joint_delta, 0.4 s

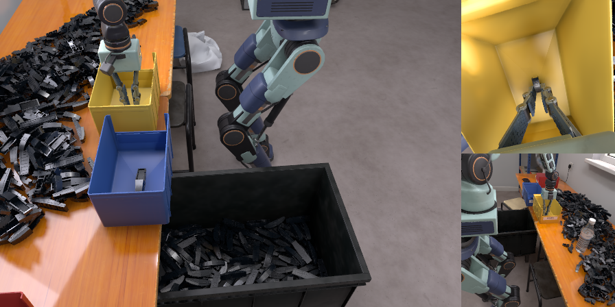R joints -47 56 -14 94 23 33 109, 449 315 732, 0 0 -100, 100 2 0, 13. Torso joints 342. Camera 241 1172 1431, -6 -68 -73, -100 7 2

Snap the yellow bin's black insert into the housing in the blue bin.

R474455481505490543522487
